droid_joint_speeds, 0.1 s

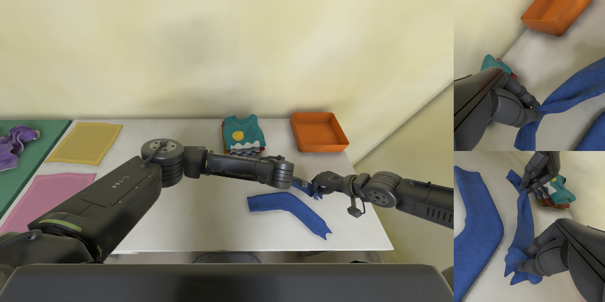R joints 71 90 -113 121 65 -19 0, 359 -322 851, 0 -1 -100, 77 63 0, 0, tips 12 32 106, 17 44 106, 4 43 106, -11 39 102, -23 40 92. L joints 63 -6 -99 86 26 -81 91, 429 -171 854, 0 0 -100, -98 18 0, 0, tips 13 -30 105, 19 -43 106, 3 -42 107, -11 -39 103, -23 -40 92. Torso joints 765. Base. Head 0 54. Camera 126 -3 1425, 58 0 -81, 0 -100 0

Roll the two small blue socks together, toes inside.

[-0.06, 0.14, -0.06, 0.17, -0.17, 0.05, 0.03, 1.00, 0.000, 0.000, 0.000, 0.000, 0.000, 0.000, 0.000, 0.000, 0.000, 0.000, 0.000, 0.000, 0.000, 0.000, 0.000, 0.40, -0.05, -0.49, 0.31, 0.29, 0.02, 0.63, 1.00, 0.000, 0.000, 0.000, 0.000, 0.000, 0.000, 0.000, 0.000, 0.000, 0.000, 0.000, 0.000, 0.000, 0.000, 0.000, 0.000, 0.000, 0.000, 0.00, 0.00, 0.00]
